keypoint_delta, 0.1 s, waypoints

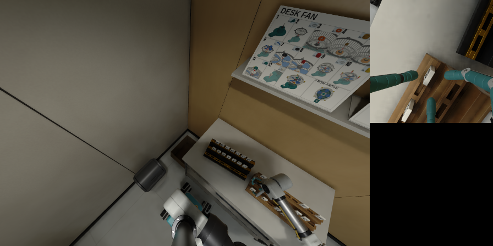R 519 1033 106, 0 100 0, 67 0 75, 49, tips 0 -31 199, 27 16 199, -27 15 200. Base. Camera 1127, 0 83 56, 100 1 0

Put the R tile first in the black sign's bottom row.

R498521499511500512490500488t500510500i491495500m510495499 B500500500
